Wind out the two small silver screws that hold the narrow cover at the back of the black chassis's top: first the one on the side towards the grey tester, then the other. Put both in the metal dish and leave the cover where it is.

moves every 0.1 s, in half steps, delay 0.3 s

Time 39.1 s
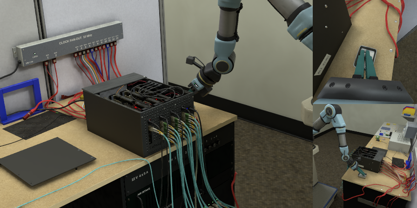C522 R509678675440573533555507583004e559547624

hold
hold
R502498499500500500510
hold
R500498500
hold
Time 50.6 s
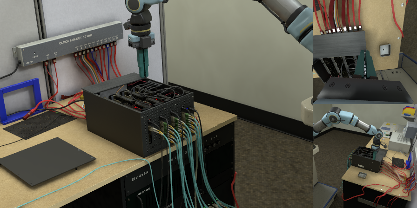C522 R481644667500600500597500525011e557552629

R502498499500618500500
R500496497502618499500
R500498500502620499500
R500498500500620500500
R502498499501620502500
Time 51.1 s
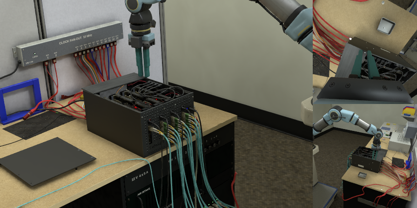C522 R481644667500600500564500424014e553550621

R502498499500620500500
R502498499500618500500
R501500502500618500500
R502498499500620500500
R502498499500620500500
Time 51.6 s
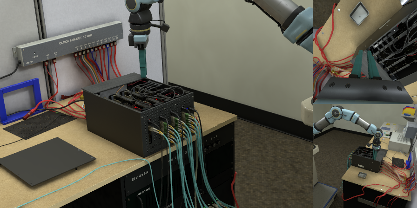C522 R481644667500600500470500405014e548550614

R502498499500620500500
R502498499500620500500
R500498500500618500500
R500500500500618500500
R502500499500620500500
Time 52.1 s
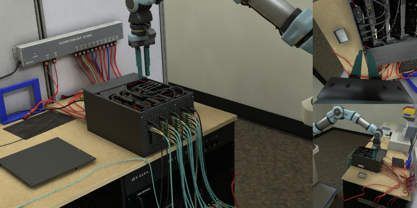C522 R482644667500600500401500486014e542551608

R502498499501620502500
R500498500500618500500
R500498500500618500500
R502498499500620500500
R502498499500620500500
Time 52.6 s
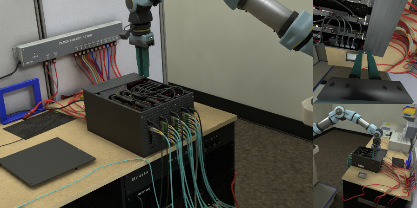C522 R481644667500600500444500583014e537555602

R503498500500620500500
R502498499500612500500
R502502499502570499500
R501504502
R500502500
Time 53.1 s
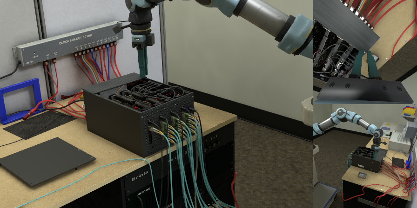C522 R482644667500600500554500584014e532559596

hold
hold
R502500499500500500486
hold
hold
hold
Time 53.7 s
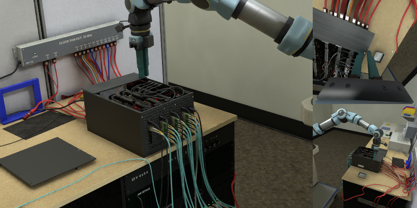C522 R481645667500600500558500582014e531560596

hold
hold
R502498499500474500500
R502498499500426500500
R502498499498392501500
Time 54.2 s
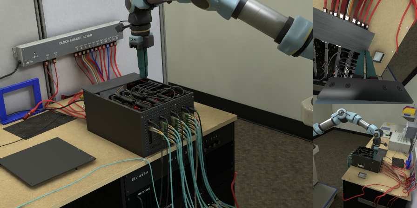C522 R481645667500600500558500582004e531560595

R502498499498382501500
R502496499500382500500
R500496500500380500500
R500496500499380498500e515490521
R500496500500380500500
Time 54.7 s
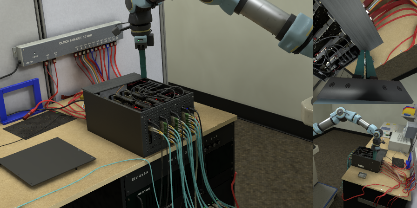C522 R481645667500600500481500598004e536555600

R500496500498380501500
R500496500498380501500
R501496502500382500500
R500496500500382500500
R500496500500380500500
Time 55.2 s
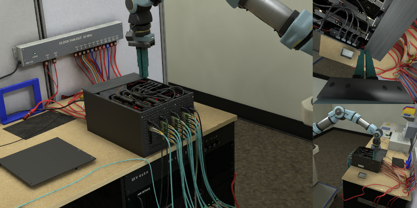C522 R481645667500600500401500514004e541552606

R500496500500380500500
R500496500500380500500
R500496500500380500500
R500496500498382501500
R500496500498382501500
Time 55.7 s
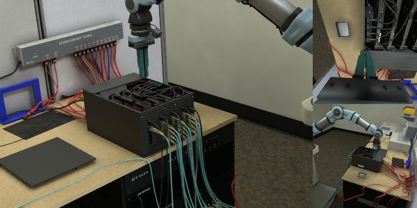C522 R482645667501600500435501424004e546550613

R500496500501380502500
R500496500501380502500
R500496500500380500500
R500496500500380500500
R500496500498380501500
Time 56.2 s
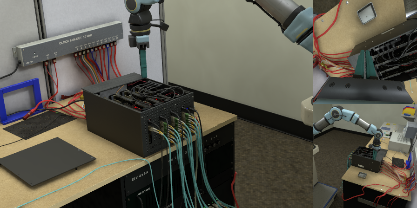C522 R481645667500600500540500408004e551550620

R500496500498382501500
R500496500500434500510
R500494500501528502500
R502494499501596502500
R502496499500618500500
